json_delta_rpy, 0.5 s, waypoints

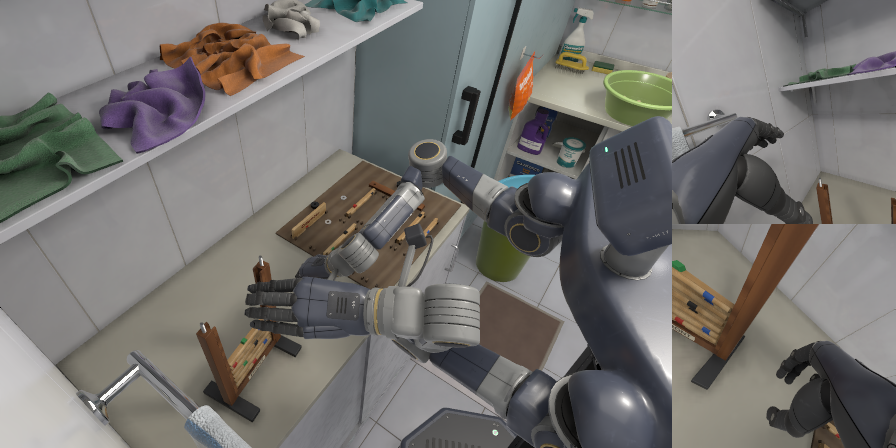R 554 -172 929, 0 1 -100, 94 -35 0, 38, tips 15 20 125, 23 73 125, 7 73 125, -10 40 66, -21 39 60. L 511 124 1321, 62 -34 -71, -78 -34 -52, 96, tips 15 12 123, 21 -106 124, 4 -106 125, -13 -107 122, -28 -104 102. Base. Camera 379 486 1852, 13 -70 -70, -98 -18 0

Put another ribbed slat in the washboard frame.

{"right": {"position": {"x": -12.6, "y": -199.6, "z": -18.4}, "rotation": {"roll": -0.2, "pitch": 0.2, "yaw": -2.6}, "thumb": {"thumb_x": 0.1, "thumb_y": 0.0, "thumb_z": 0.0}, "index": {"index_x": 0.0, "index_y": -0.1, "index_z": 0.0}, "middle": {"middle_x": 0.0, "middle_y": 0.1, "middle_z": 0.0}, "little": {"little_x": -0.5, "little_y": 0.0, "little_z": -0.7}}, "left": {"position": {"x": 0.2, "y": -0.4, "z": -0.3}, "rotation": {"roll": -0.1, "pitch": 0.0, "yaw": 0.0}}}
